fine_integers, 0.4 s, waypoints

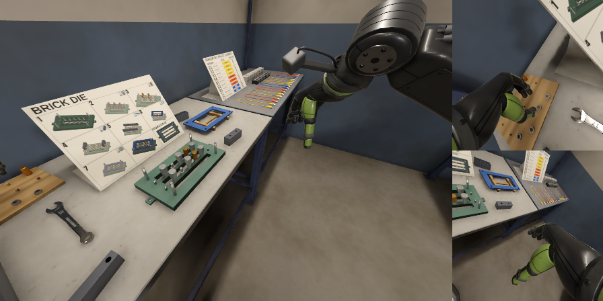R 456 -181 231, 0 0 -100, 100 0 0, 96, tips 15 -12 123, 21 106 124, 4 106 125, -13 107 122, -28 104 102. L 391 616 126, 0 -4 -100, -86 -50 2, 29, tips 15 -25 124, 24 -69 126, 6 -69 125, -9 -40 66, -21 -39 59. Base. Camera 107 2 442, 78 0 -62, 0 -100 0
45645,-18135,23093,-22223,-22184,28,9600,1493,-1202,12307,2112,10563,12425,394,10632,12533,-1255,10667,12163,-2815,10435,10223,39106,61622,12555,26951,-15453,345,2932,1502,-2489,12448,2355,-6912,12550,600,-6931,12511,-946,-4012,6597,-2092,-3869,5914,0,0,0

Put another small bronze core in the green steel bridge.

45663,-18112,23088,-22216,-22183,17,9600,1492,-1200,12307,2113,10562,12425,393,10631,12533,-1256,10666,12164,-2815,10434,10224,40441,73360,11486,30038,-8842,61,2939,1517,-2498,12449,2395,-6962,12524,602,-6927,12514,-951,-4017,6560,-2110,-3880,5875,1,-4,-2
